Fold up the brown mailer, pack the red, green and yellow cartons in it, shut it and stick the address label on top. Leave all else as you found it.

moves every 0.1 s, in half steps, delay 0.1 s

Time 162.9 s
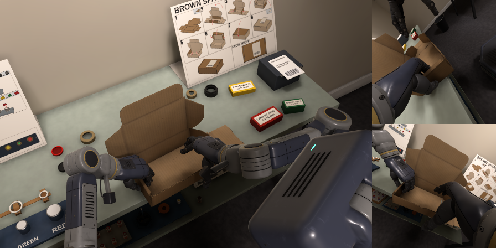C549 R497710386473596509453478586096t515488623i521603625m504607626r487607621l472605602e576687407 L461733389504600507410506458003t514459623i518441625m504441623r488443621l473443609e435709306

R427518431516514482500e336474462
R434520438514512484500e363468453
R445522448511508489500e398460454
R460524467507506495500e438464470
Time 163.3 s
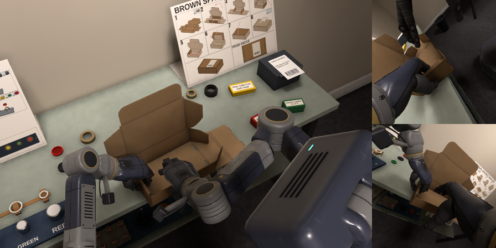C549 R483714374486597522459474587096t515488623i521603625m504607626r487607621l472605602e550682400 L461733389504600507410506458003t514459623i518441625m504442623r488443621l473443609e435709306

R469526482e465480480
R474526489500500500500e480498486
R483524494
R494518497 Lt506473486i502521490m500507496r500503499
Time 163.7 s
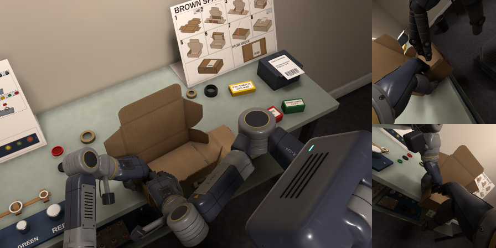C549 R474720369489596525461472588096t515488623i521603625m504607626r487607621l472605602e539678393 L461733389504600507410506458003t514459623i518441625m504442622r488443621l473443609e435709306

R500510498
R502506500
R504506500
R504506500 Lt504473487i499520491m501506497
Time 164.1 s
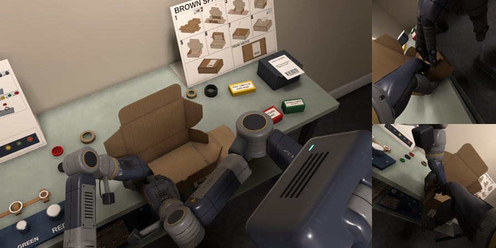C549 R474723369489596525460472588096t515488623i521603625m504607626r487607621l472605602e539679393 L461733389504600507410506458003t515460623i521441625m503442622r488444621l473443609e435709306

R504506500i500503499
R502508500
R502508500 Li502522490
R504508501
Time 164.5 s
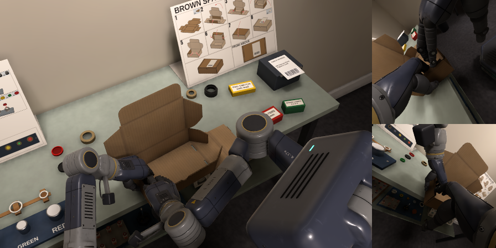C549 R474724369488596526460472587096t515488623i521607624m504607626r487607621l472605602e539679393 L461733389504600507410506458003t514460623i517441625m504442622r488444621l473443609e435709306

hold
R504506501
Ri500498501
hold
Ri499497501
Ri499496501 Lt504474488i502519492
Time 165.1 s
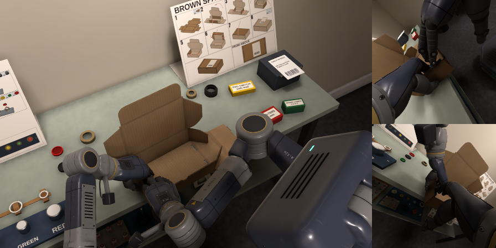C549 R474724369488596526460471587096t515488623i522608623m504607626r487607621l472605602e539680393 L461733389504600507410506458003t514460623i518441625m504442622r488444621l473443609e435709306

R506504501 Lt503481492i502516494m500505498r500502499
R508504503i499495502 Lt503486495i502513496m500503499l500499500
R511506505 Lt502489496i501510497m500502499r500501500
R511508505i498494502 Lt501491497i500508497
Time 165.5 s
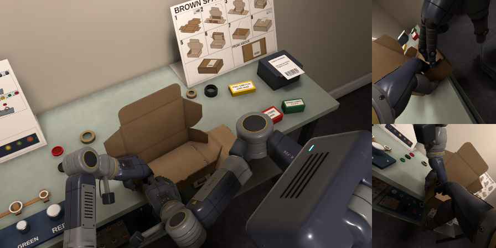C549 R474724369487596526460471587096t515488623i523608623m504607626r487607621l472605602e540680393 L461733389504600507410507458004t515460623i522440625m504442623r487444621l473442609e435709306

R509510505i497494502 Lt501492497i499507497m500501499r499500500
R509512505i496494502 Lt500493497l500499500
R509514505i495493502 Lt500493498i500509497
R509514505 Lt500494498i500509497m500501500r501500500
